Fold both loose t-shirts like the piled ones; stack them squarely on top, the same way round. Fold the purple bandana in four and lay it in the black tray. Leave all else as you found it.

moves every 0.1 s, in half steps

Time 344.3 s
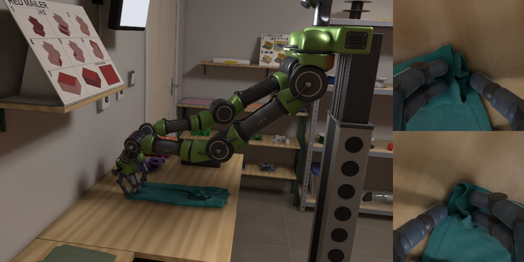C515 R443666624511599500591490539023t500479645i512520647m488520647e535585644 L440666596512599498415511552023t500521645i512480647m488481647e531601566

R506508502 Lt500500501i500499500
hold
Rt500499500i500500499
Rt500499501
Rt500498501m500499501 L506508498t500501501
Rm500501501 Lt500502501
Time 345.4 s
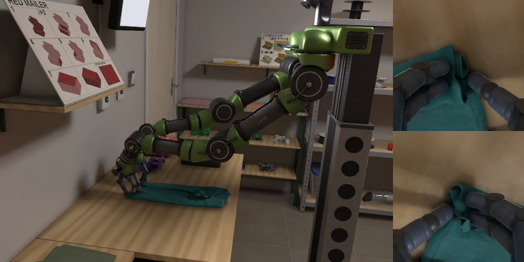C515 R443667624511599500591490539009t500489642i512514644m488515644e535584644 L439666597511599498415511552018t500517645i512482647m488483647e531601566

R506504500i500488496m500487496 Lt500495500i500505500m500505500
R504504500t500509496i500490497m500490497 Lt500495500i500505500m500505500
Rt500509496m500490497 L504506498t500495500i500505500m500505500
R504506500m500490497 Lt500495500i500505500m500505500
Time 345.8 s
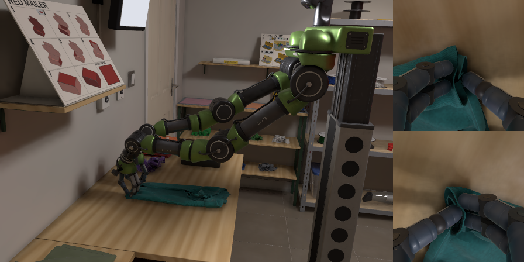C515 R443667624511599500591490539000t500495640i512508643m488510643e534584643 L440666596512599498415511552009t500512646i512486647m488486647e531601566

Rt500510496i500491497m500490497 Lt500495500i500505500m500506500
Rm500489497 Lt500494500i500506500m500506500
Ri500490496 Lt500494500i500506500m500506500
Rt500511495 L504508500t500494499i500506499m500507499
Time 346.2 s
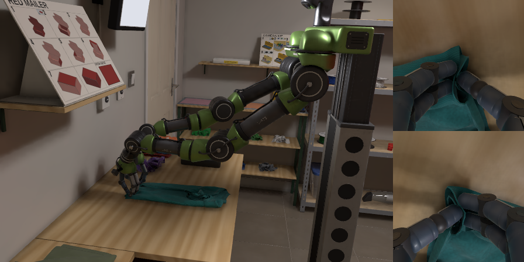C515 R443667624511599500591490539000t500495641i512508644m488510644e534583643 L440666596512599498415511552002t500508646i512489647m488489648e531601566

Ri500489496m500488496 Lt500496498i500504498m500505498
R506506502 Lt500487494i500511496m500512495
Lt500480489i500516493m500517492
Rt500512494 Lt500477486i500519491m500520490
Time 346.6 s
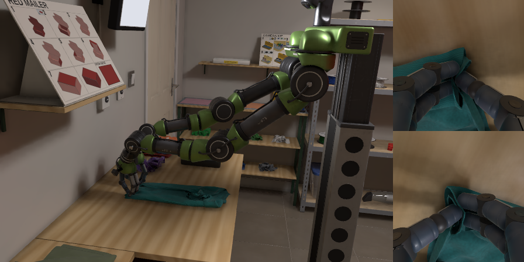C515 R443667624511599500591490540000t500495641i512508644m488510644e534583643 L440666596512599498415511552000t500505645i512492646m488492647e531601566

Rm500488495 Lm500519491
Ri500489495
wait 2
R506498500500500502500 L504500500
R508490500 L506490500502500502500
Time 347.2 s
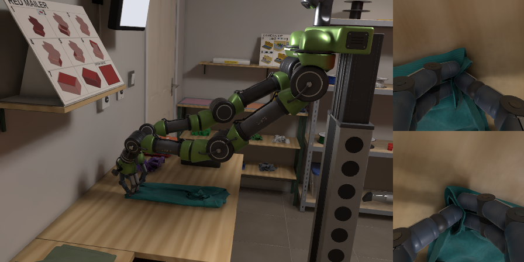C515 R443666624511599500591490539000t500495641i512508644m488509644e535584644 L440666596512599498415511552000t500504645i512493646m488492646e531601566

R510474500498500506500 L508476498502502506500
R514458500498500508500m500488495 L512460498502502510500
R520442499500498510500 L516446498502502512500
R526432499500498510500 L522436497502502512500
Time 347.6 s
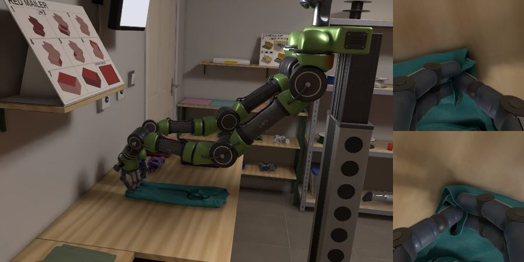C515 R444660623507600499591494540000t500496641i512507644m488508644e541594645 L441660596507600499416506553000t500504645i512493646m488492646e535606565

R530430497502496510500i500489495 L528434497504504512500
R534432497502496510500t500512494 L532434495504504512500
R538434495502494512500 L538436493502504512500
R544438493502494512500 L542438493502504510500
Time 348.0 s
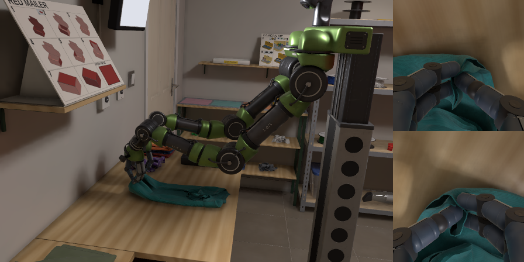C515 R449650623500600500591500542000t500496641i512507644m488508644e549603645 L446650595500600500416500555000t500504645i512493646m488492646e542611563

R550440493502492512500 L548440493502504510500
R552442491502492510500 L550442493502504510500
R556446492502492510500 L556446492502504510500
R558450492502492510500 L558450492500504510500
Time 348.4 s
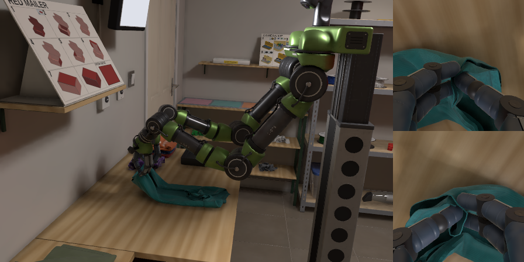C515 R457641621494600501589505546000t500496641i512507644m488508644e557610645 L453641594494600502418494557000t500504645i512493646m488492646e548616561

R562456492504492510500 L562454492500504510500
R564458492504492510500 L564456492502504512500
R566460490504490510500 L566460490502504510500
R568462490502490510500 L568464490502506510500
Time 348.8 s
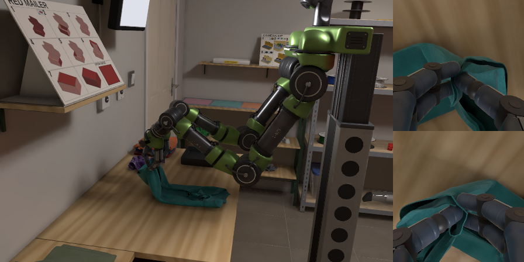C515 R467634620488599502586510550000t500496641i512507644m488508644e565616645 L463634593488599502420489558000t500504645i512493646m488492646e556621560

R568466488502490510500 L568466488500506510500
R570470490504490508500 L568468490500506510500
R570474490504490508500 L570472490500506510500
R572476488504490508500 L572476490500506510500
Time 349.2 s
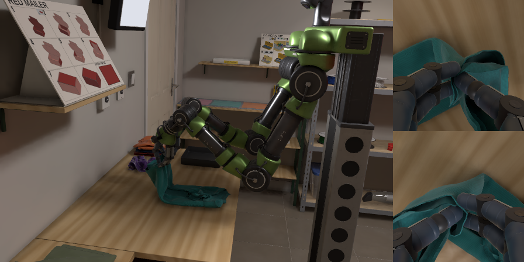C515 R477630618482598503582513555000t500496641i512507644m488508644e573620645 L473629591482598503422484561000t500504645i512493646m488492646e565625558

R574480488504488510500 L574482488500506510500t500479488
R576486488504488510500 L576486488500506510500
R576494490504488510500 L576492488500506510500
R576500490504488508500 L576500488500506510500
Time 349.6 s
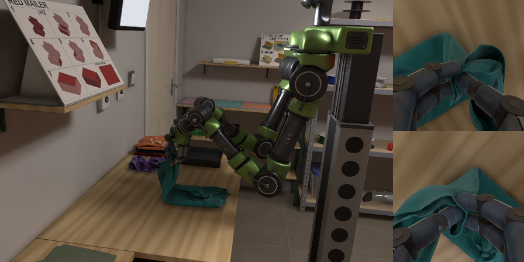C515 R487628617477597504578516560000t500496641i512507644m488508644e582625646 L483627589477597504425480563000t500504645i512493646m488492646e575628555

R576506490506488508500 L576506488500506508500
R574512488506488508500 L576512488500506508500
R574516488506490508500 L574516490500506510500
R572520488504490508500 L572520490500506510500
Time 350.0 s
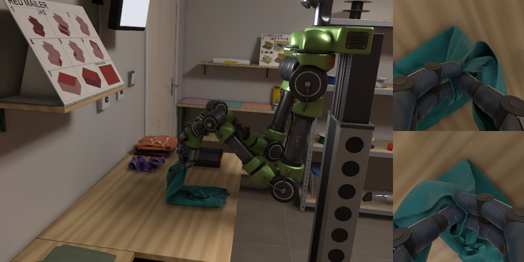C515 R500629615471596505573518566000t500496641i512507644m488508644e593628648 L496629587471596504429476566000t500504645i512493646m488493646e589631550

R572524490504488508500 L572524490500506510500
R572528490506488508500 L572528490500506508500
R570530490506488508500 L570530490500506508500
R570532490506490508500 L568532490500506510500
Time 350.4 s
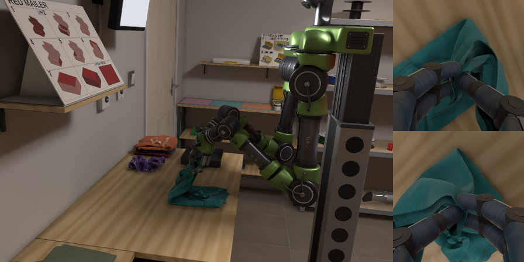C515 R511634613467594506568520571000t500496641i512507644m488508644e606631652 L507634586467594505432472568000t500504645i512493646m488493646e604631545

R568534490504490508500 L568534490500506510500
R566538490506490508500 L566538490500506510500
R562542490504490508500 L564542490500506508500
R558546492504490508500 L560546490500506508500
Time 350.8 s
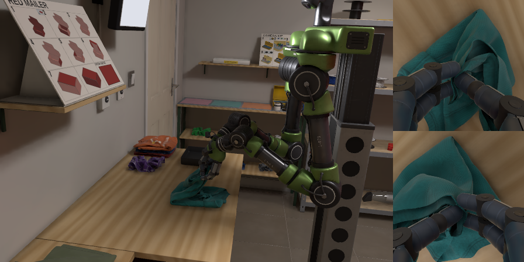C515 R521640611462592506563521575000t500496641i512507644m488508644e618631658 L517640584462592506436469570000t500504645i512493646m488493646e620628538

R556550492504490508500 L556550492500506508500
R554554493504492506500 L552554491500504508500
R548552493504492506500 L548552493500504508500
R540548495504494504500 L542548493
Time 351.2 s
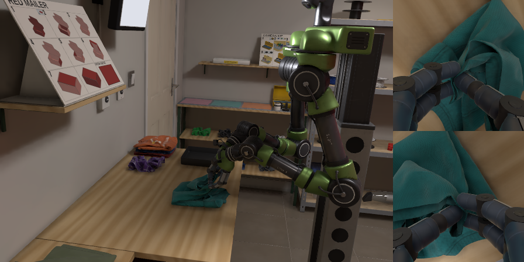C515 R529648610459591506559521578000t500496641i512507644m488508644e628630665 L525648583459591507439467572000t500504645i512493646m488493646e633623530

R530540495504496504500 L532538495500502506500
R524530497502496504500 L524530497
R514518498 L514518498
R508510500
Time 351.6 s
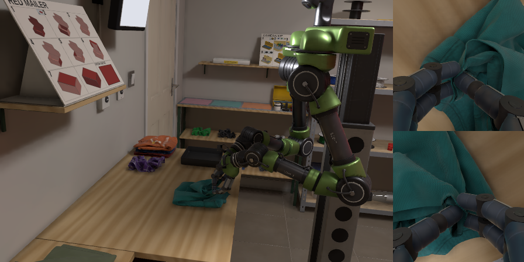C515 R532653610457590507557521579000t500496641i512507644m488508644e633629669 L529653582457590507440465572000t500504645i512493646m488493646e639619526

R504504500500500500500
hold
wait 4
R498500500
hold
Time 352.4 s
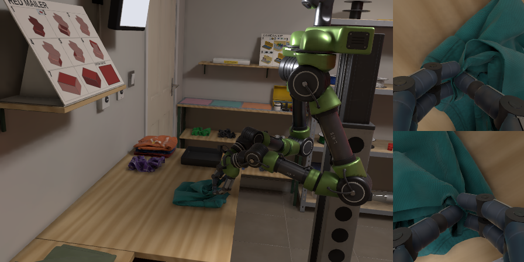C515 R532653609457590507557521579000t500496641i512507644m488508644e633629670 L529653582457590507440465572000t500504645i512493646m488493646e639619526

hold
hold
hold
R502500502 L500500498498502500500
R504500506 L500500494
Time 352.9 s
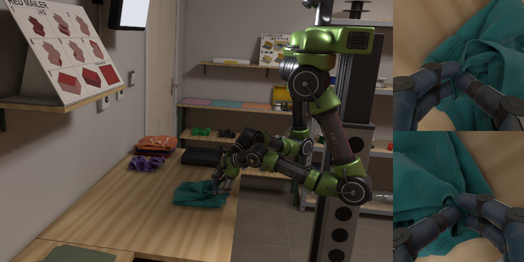C515 R532653610457590507557521579000t500496641i512507644m488508644e633629669 L529653582457590507441466573000t500504645i512493646m488493646e639619526

R506500510500500502500 L500502488
R508502514500502502500 L502502484500500502500
R510504518 L505504480
R511506520500502504500 L505506476500500504500
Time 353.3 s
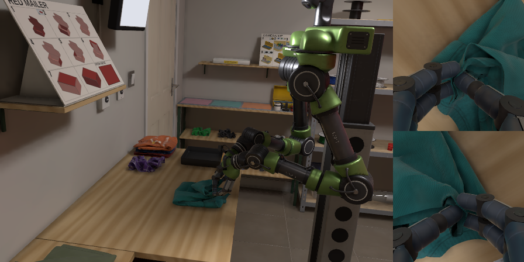C515 R533654612456590507557522579000t500496641i512507644m488508644e635628671 L529653580456590507441466573000t500504645i512493646m488493646e641618527

R513508520 L507510476500500504500
R516512518500500504500 L509512476500500504500
R514516514 L511514480
R512518510500500502500 L508516484500500502500
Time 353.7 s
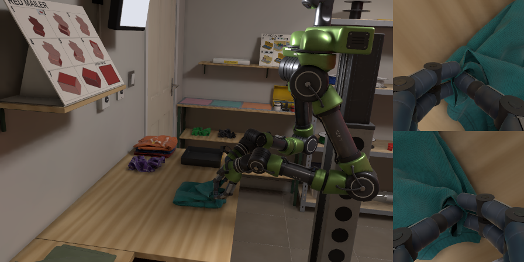C515 R535656614454589507557523579000t500496641i512507644m488508644e639627673 L530655576455589507442464573000t500504645i512493646m488493646e646616529

R510516506 L506514490500500502500
R506512504500500502500 L506510492
R504508502 L504506496500500502500
hold
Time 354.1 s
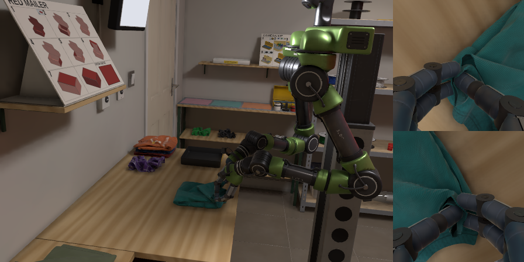C515 R536657615454588507557523579000t500496641i512507644m488508644e641626675 L531657575454588507442464573000t500504645i512493646m488493646e648615530

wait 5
L500500500
hold
hold
Rt500509496i500492497m500491497 Lt500483490i500513494m500514493
Rt500496501i500503500m500503500 Lt500499497i500500498m500500498
Rt500480504i500517502m500516502 Lt500513500i500484500m500485500
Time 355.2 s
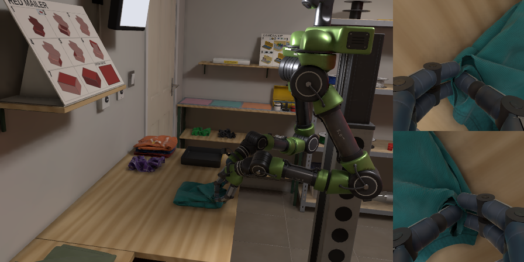C515 R536658615454588507557524579000t500494642i512509644m488510644e641626675 L531657575454588507442464573000t500505644i512492646m488491646e648615530

Rt500475504i500521502m500520502 Lt500520501i500481501m500481501
Rt500479503i500518502m500517502 Lt500526501i500479501m500480501
Rt500490501i500509501m500509501 Lt500516501i500489501m500489501
Rm500503500 Lt500507500m500496500
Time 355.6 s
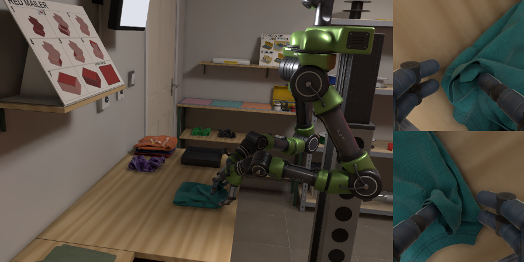C515 R536658615454588507557524579040t500470646i512528647m488528646e641626675 L531657575454588507442464573041t500530645i512471647m488472647e648615530

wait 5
R504496500 L502496500
R508492500500500498500 L506492498500500498500
R512482500500500496500 L508484496500500494500
R512472500500502492500 L510474494500500492500
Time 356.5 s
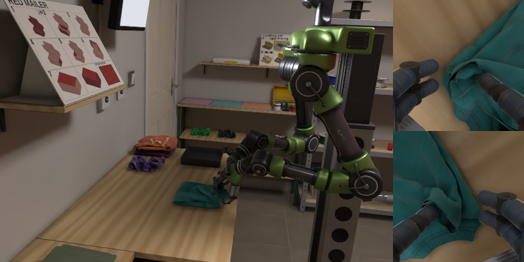C515 R537657615454589507557523579041t500470646i512528647m488528646e641626675 L531656575454589507442464573041t500530645i512471647m488472647e649615530

R510460500498502490500 L508462496500498490500
R506448500498502486500 L504452500498498486500
R498442500496502484500 L498446502498498482500
R490442498495504478500 L492444506499496478500
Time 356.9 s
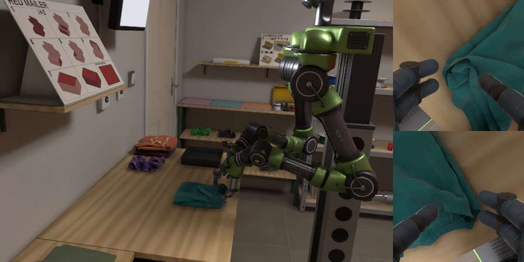C515 R538649615461592506560520578041t500470646i512528647m488528646e638627673 L532649575462592506439470573041t500530645i512471647m488472647e646616532

R480450499493508476500 L480450509499494474500
R464462499493512474500 L466462513499490474500
R452474503493516476500 L452474517499488474500
R442482502493518478500 L443484518499486476500
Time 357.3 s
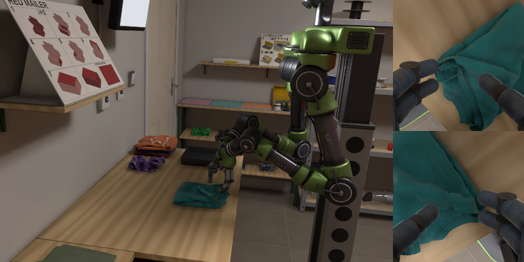C515 R533643615474597504567514573041t500470646i512528647m488528646e628630663 L527643576474597504432479570041t500530645i512471647m488472647e632624536

R440486502493518480500 L439488518499486478500
R438490502492518482500 L439490520498486482500
R438492504494518484500 L439492520500486482500
R438494504494518484500 L439494520498486482500
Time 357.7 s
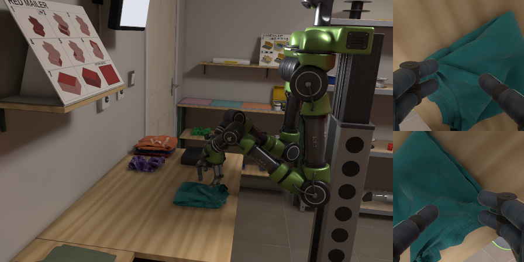C515 R523642615485599503575510565041t500470646i512528647m488528646e615631656 L518642580485599502425487564041t500530645i512471647m488472647e613630542

R438498502494518484500 L439496518498488482500
R438502502496516482500 L439500518498488482500
R440508502496516482500 L439506518498488482500
R440512502496516482500 L441514518498488482500
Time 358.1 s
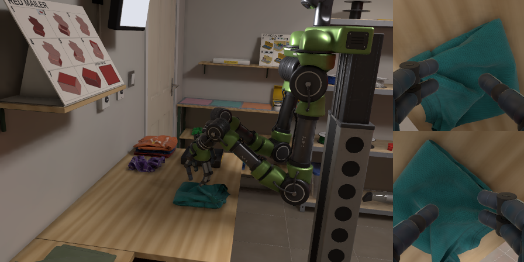C515 R513642616495600501581503558041t500470646i512528647m488528646e602630651 L508643582495600501419496559041t500530645i512471647m488472647e597631547

R442520502498516484500 L443520518496490482500
R444526503498516484500 L448526517496490484500
R448530503498514484500 L450530517496492486500
R450534503498512486500 L454534515498492486500
